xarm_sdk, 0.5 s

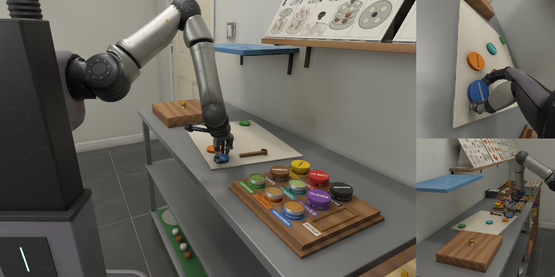R 183 -466 23, 1 0 -100, 92 -40 0, 50, tips 13 8 105, 20 70 105, 5 70 106, -9 34 55. Base. Camera -619 -427 416, 92 1 -38, 1 -100 0
arm.set_servo_cartesian([183.0, -466.0, 23.0, 179.7, -0.1, 66.5])
arm.set_gripper_position(522)
arm.move_thumb(12.6, 7.7, 104.5)
arm.move_index(20.2, 69.5, 105.3)
arm.move_middle(5.2, 70.0, 105.5)
arm.move_ring(-8.5, 34.0, 55.2)
base.move(0.0, 0.0, 0.0)

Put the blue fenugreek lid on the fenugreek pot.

arm.set_servo_cartesian([165.2, -475.3, 47.3, 179.8, -0.2, 63.0])
arm.set_gripper_position(328)
arm.move_thumb(13.7, 31.8, 100.5)
arm.move_index(19.0, 56.8, 104.1)
arm.move_middle(5.2, 57.5, 103.1)
arm.move_ring(-8.5, 34.0, 51.0)
